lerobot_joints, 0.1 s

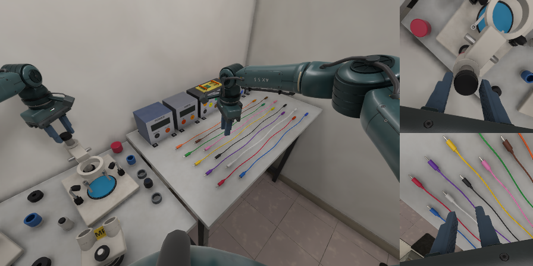R joints 98 20 -115 60 -72 75 119, 593 -164 962, 0 0 -100, 99 12 0, 28. L joints 90 39 -94 43 93 -87 -105, 604 407 983, 0 0 -100, -94 33 0, 40. Torso joints 435. Base. Camera 113 -10 1372, 75 -9 -65, -12 -99 0
{"right_j1.pos": 97.9, "right_j2.pos": 20.2, "right_j3.pos": -115.1, "right_j4.pos": 60.2, "right_j5.pos": -72.1, "right_j6.pos": 74.7, "right_j7.pos": 119.0, "right_grip.pos": 25, "left_j1.pos": 89.7, "left_j2.pos": 39.2, "left_j3.pos": -94.4, "left_j4.pos": 43.3, "left_j5.pos": 93.4, "left_j6.pos": -86.6, "left_j7.pos": -105.1, "left_grip.pos": 37, "t1.pos": 435.3, "forward.pos": 0.0, "left.pos": 0.0, "turn_left.pos": 0.0}

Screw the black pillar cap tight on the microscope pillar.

{"right_j1.pos": 97.9, "right_j2.pos": 20.1, "right_j3.pos": -115.1, "right_j4.pos": 60.2, "right_j5.pos": -72.1, "right_j6.pos": 74.7, "right_j7.pos": 119.0, "right_grip.pos": 25, "left_j1.pos": 89.3, "left_j2.pos": 39.3, "left_j3.pos": -93.3, "left_j4.pos": 43.5, "left_j5.pos": 92.5, "left_j6.pos": -86.8, "left_j7.pos": -85.4, "left_grip.pos": 37, "t1.pos": 435.2, "forward.pos": 0.0, "left.pos": 0.1, "turn_left.pos": 0.0}
